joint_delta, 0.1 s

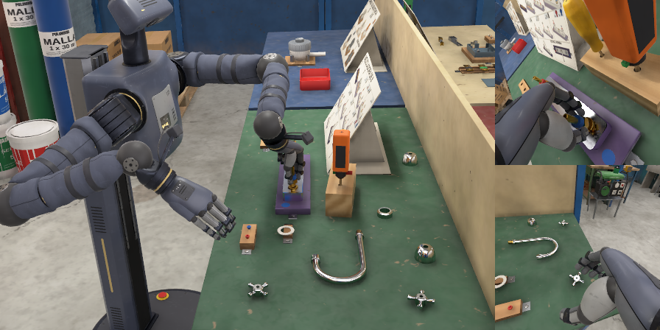R joints 127 113 -109 125 85 -65 48, 410 -425 173, 20 46 -86, 92 -40 0, 70, tips 15 4 125, 21 89 125, 4 89 125, -13 89 121, -27 90 109. L joints 95 -5 -101 79 84 -114 157, 496 -27 78, 0 0 -100, -24 -97 0, 17, tips 15 -31 124, 23 -62 125, 6 -64 125, -10 -43 56, -22 -42 50. Torso joints 658. Base. Camera 825 -1475 838, -27 86 -43, 96 28 -6

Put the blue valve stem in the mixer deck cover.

R500500500500500500500501t500500500i500500500m500500500l500501500 L495499497498496504500485t500486496i500506498m500509497r500500500l501501501 B500500500
